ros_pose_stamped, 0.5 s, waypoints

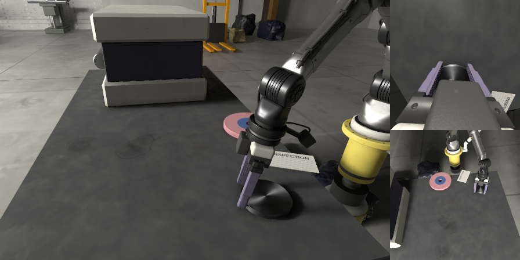R 510 164 871, 15 -5 -99, -34 -94 0, 61. Camera 702 525 1239, -19 -85 -49, -98 21 2
pose: {position: {x: 0.5102, y: 0.1645, z: 0.8708}, orientation: {x: 0.981, y: -0.174, z: 0.080, w: 0.012}}
gripper: {position: 0.0606}

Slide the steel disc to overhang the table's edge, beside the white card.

pose: {position: {x: 0.4056, y: 0.2030, z: 0.8696}, orientation: {x: 0.984, y: -0.175, z: 0.037, w: 0.005}}
gripper: {position: 0.0601}
